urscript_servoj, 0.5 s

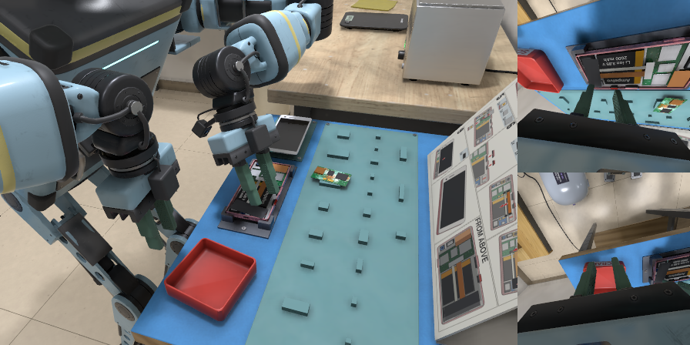R joints 148 54 -112 138 95 -77 73, 376 -208 69, 9 2 -100, -15 99 0, 29. L joints 123 14 -93 115 62 -81 89, 462 -46 47, 42 -20 -89, 29 95 -8, 35. Torso joints 336. Base. Camera 689 -484 468, -37 70 -61, 89 45 -4
servoj([2.5834, 0.9413, -1.9495, 2.4096, 1.6592, -1.3453, 1.2724]) # right
rq_move(188) # right
servoj([2.1420, 0.2394, -1.6250, 2.0116, 1.0877, -1.4142, 1.5456]) # left
rq_move(174) # left
set_torso([0.336])
set_base([0.000, 0.000, 0.0000])

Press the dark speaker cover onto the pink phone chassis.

servoj([2.5882, 0.9418, -1.9460, 2.4097, 1.6648, -1.3484, 1.2716]) # right
rq_move(187) # right
servoj([2.1932, 0.2182, -1.6238, 1.8522, 1.4683, -1.3834, 0.6832]) # left
rq_move(162) # left
set_torso([0.334])
